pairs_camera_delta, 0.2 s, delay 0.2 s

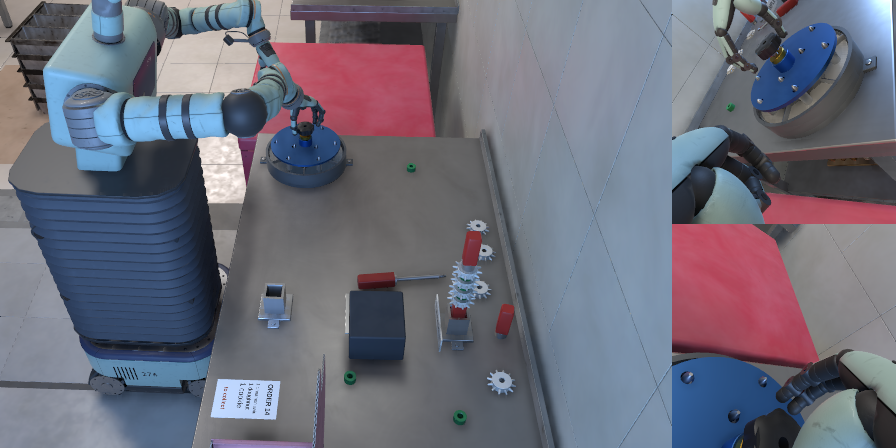R -79 -255 1669, -1 72 69, 75 -45 48, 57, tips 12 4 104, 18 74 106, 3 74 106. L -185 -402 1837, 0 72 70, -70 -50 52, 27, tips 13 -12 90, 13 -66 91, 5 -36 62. Base. Camera 1089, 0 -72 -69

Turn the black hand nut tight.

R: position x=+19 y=-21 z=+23 grip=-10 thumb thumb_x=+0 thumb_y=+1 thumb_z=+0 index index_x=+0 index_y=+1 index_z=+0 middle middle_x=+0 middle_y=+1 middle_z=+0 | L: position x=+0 y=+0 z=+0 grip=-1 thumb thumb_x=+0 thumb_y=+0 thumb_z=+0 index index_x=+0 index_y=-1 index_z=+0 middle middle_x=+0 middle_y=+0 middle_z=+0 | base forward=+0 left=+0 turn_left=+0.0
